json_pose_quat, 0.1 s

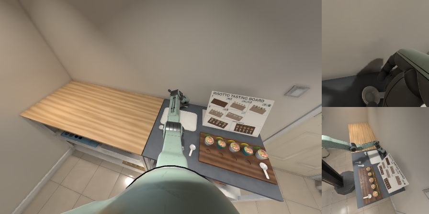R 877 25 29, 14 10 -98, 70 -72 2, 29, tips 22 23 129, 22 90 130, 8 53 89, -13 49 80. Base. Camera 107 21 787, 66 18 -73, 26 -96 0
{"arm": {"position": [0.877, 0.025, 0.029], "rotation": [0.021, -0.923, -0.375, -0.084], "gripper": 0.029, "thumb": [0.022, 0.023, 0.129], "index": [0.022, 0.090, 0.130], "middle": [0.008, 0.053, 0.089], "ring": [-0.013, 0.049, 0.080]}, "base": [0.000, 0.000, 0.000]}

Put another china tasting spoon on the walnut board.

{"arm": {"position": [0.880, 0.027, 0.018], "rotation": [0.020, -0.923, -0.375, -0.085]}}
